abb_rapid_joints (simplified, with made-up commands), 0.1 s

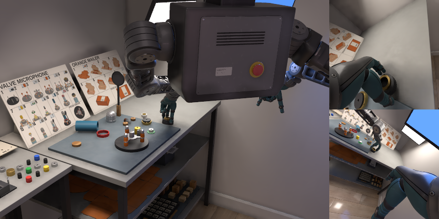R joints -50 46 37 127 74 -56 -30, 330 -418 168, 0 0 -100, 86 50 1, 72, tips 15 -12 123, 15 105 124, 6 44 74, -10 40 67. L joints 50 -6 -68 44 17 -65 54, 612 -30 30, -15 14 -98, -99 -1 15, 74, tips 15 -3 124, 24 -91 125, 6 -92 125, -10 -40 66. Torso joints 503. Base. Camera -975 498 738, 89 -28 -37, -29 -96 3
T_ROB_R: MoveAbsJ [-50.3,46.4,36.6,126.8,73.7,-56.0,-29.6], v10, fine, tool0;
T_ROB_R: g_MoveTo 71.9;
T_ROB_R: Set_thumb [15.1,-12.3,123.0];
T_ROB_R: Set_index [15.4,105.5,123.8];
T_ROB_R: Set_middle [6.4,43.8,74.5];
T_ROB_R: Set_ring [-10.1,40.0,67.5];
T_ROB_L: MoveAbsJ [49.9,-5.6,-68.2,43.8,16.9,-64.6,53.5], v10, fine, tool0;
T_ROB_L: g_MoveTo 74.1;
T_ROB_L: Set_thumb [14.7,-2.5,124.5];
T_ROB_L: Set_index [23.7,-91.4,125.3];
T_ROB_L: Set_middle [6.4,-91.9,125.4];
T_ROB_L: Set_ring [-9.8,-40.1,66.0];
Set_torso [503.0];
Set_base [0.0,0.0,0.0];

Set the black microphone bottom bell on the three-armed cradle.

T_ROB_R: g_MoveTo 56.6;
T_ROB_R: Set_thumb [15.1,-1.2,124.0];
T_ROB_R: Set_index [15.4,94.4,124.8];
T_ROB_R: Set_middle [6.4,43.8,74.3];
T_ROB_R: Set_ring [-10.1,40.0,67.1];
T_ROB_L: g_MoveTo 65.8;
T_ROB_L: Set_thumb [14.8,-6.5,124.5];
T_ROB_L: Set_index [23.7,-86.4,125.3];
T_ROB_L: Set_middle [6.4,-86.9,125.4];
T_ROB_L: Set_ring [-9.8,-40.1,66.1];
